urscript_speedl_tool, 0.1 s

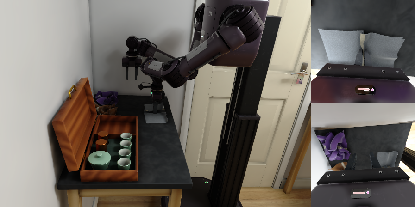R -116 452 1346, 0 100 0, 100 0 9, 40. L 32 586 1189, -1 100 0, -9 0 100, 5. Base. Camera 600, 3 41 91, 100 -6 0

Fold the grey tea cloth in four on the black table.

speedl(in_tool([0.000, 0.000, 0.000, 0.00, 0.00, 0.00]), a=5) # right
rq_move(163) # right
speedl(in_tool([0.001, -0.010, -0.020, -0.10, -0.07, 0.09]), a=5) # left
rq_move(239) # left
set_base([0.000, 0.000, 0.00])
